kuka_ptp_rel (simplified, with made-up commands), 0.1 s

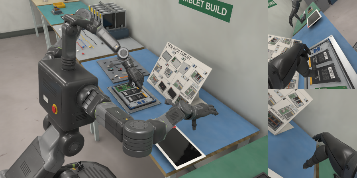R joints 52 108 -53 121 -138 25 -121, 475 -480 106, 41 -8 -91, 91 -4 42, 96, tips 15 -12 123, 21 106 124, 4 106 125, -13 107 122, -28 104 102. L joints 137 18 -136 108 -13 19 113, 438 -30 62, 7 -8 -99, 1 100 -8, 26, tips 17 -18 106, 16 -75 108, 6 -43 74, -10 -40 66, -22 -39 60. Torso joints 175. Base. Camera -371 -975 878, 54 64 -55, 77 -64 1

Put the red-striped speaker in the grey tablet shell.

R: PTP_REL {A1 -0.02, A2 -0.03, A3 0.04, A4 0.00, A5 0.02, A6 0.05, A7 -0.03}
L: PTP_REL {A1 1.09, A2 1.40, A3 -1.24, A4 2.96, A5 0.29, A6 -5.21, A7 0.47}
